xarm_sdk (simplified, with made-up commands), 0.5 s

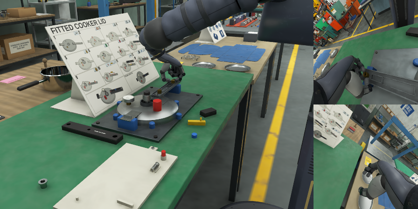R 419 -436 312, 0 0 -100, 100 0 0, 40, tips 15 19 124, 24 75 125, 6 74 125, -10 40 66, -21 39 60. L 488 5 54, 0 2 -100, 63 77 1, 10, tips 18 -29 107, 18 -65 108, 7 -44 74, -10 -40 66, -21 -40 59. Camera -139 1005 457, 53 -75 -39, -82 -58 -1
right.set_servo_cartesian([419.4, -436.2, 311.9, 179.7, 0.0, 90.0])
right.set_gripper_position(355)
right.move_thumb(15.0, 19.2, 124.3)
right.move_index(24.0, 74.5, 125.5)
right.move_middle(5.8, 74.2, 125.2)
right.move_ring(-9.6, 40.0, 65.9)
right.move_little(-21.1, 38.8, 59.7)
left.set_servo_cartesian([487.8, 4.8, 54.3, 179.2, -0.6, 140.8])
left.set_gripper_position(93)
left.move_thumb(18.1, -28.8, 106.8)
left.move_index(17.5, -64.7, 107.7)
left.move_middle(6.7, -43.9, 73.8)
left.move_ring(-9.7, -40.2, 65.9)
left.move_little(-21.1, -39.6, 59.0)

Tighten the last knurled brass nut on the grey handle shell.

right.set_servo_cartesian([419.1, -436.3, 311.6, 179.8, 0.0, 90.0])
right.set_gripper_position(360)
right.move_thumb(15.2, 18.8, 124.3)
right.move_ring(-9.7, 40.0, 65.4)
right.move_little(-20.8, 38.8, 59.7)
left.set_servo_cartesian([487.3, 5.7, 53.6, 179.7, 0.1, 192.9])
left.move_thumb(18.1, -28.7, 107.3)
left.move_index(17.4, -64.5, 108.0)
left.move_middle(6.6, -43.9, 73.9)
left.move_ring(-9.8, -40.6, 65.8)
left.move_little(-20.8, -39.6, 59.0)
